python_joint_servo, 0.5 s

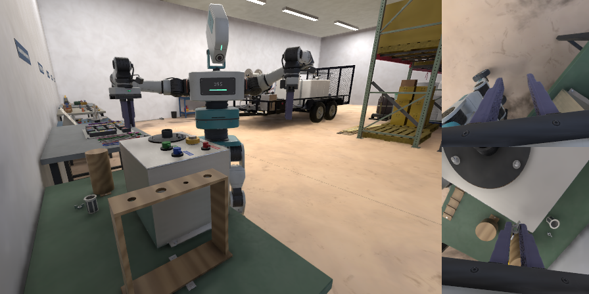R joints 110 81 -95 106 -83 104 -29, 387 -436 360, 1 -1 -100, 81 -58 1, 16. L joints 130 50 -122 97 -66 88 -69, 462 290 389, 0 0 -100, 95 -33 0, 47. Torso joints 397. Base. Camera 1362 -122 522, -95 10 -28, 11 99 -2
right.servo_j([1.928, 1.410, -1.652, 1.853, -1.452, 1.811, -0.498])
right.gripper.move(0.016)
left.servo_j([2.272, 0.871, -2.128, 1.696, -1.145, 1.532, -1.211])
left.gripper.move(0.047)
torso.move(0.397)
base.move(0.000, 0.000, 0.000)

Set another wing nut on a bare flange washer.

right.servo_j([1.982, 1.342, -1.672, 2.105, -1.342, 1.779, -0.545])
right.gripper.move(0.000)
